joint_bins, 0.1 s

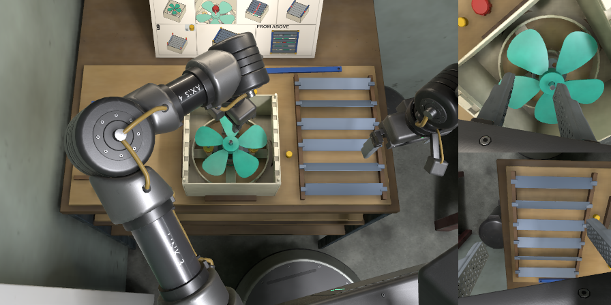R joints 151 16 -121 132 -43 37 -155, 356 -126 256, 0 0 -100, 0 100 0, 110. L joints 119 19 -116 101 -69 24 -74, 525 156 155, 0 0 -100, -90 -43 0, 44. Torso joints 725. Base. Camera 168 260 1045, 30 -9 -95, -25 -97 1

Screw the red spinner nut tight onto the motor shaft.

128 128 128 128 128 128 128 255 126 126 128 119 126 130 163 103 128 128 128 128
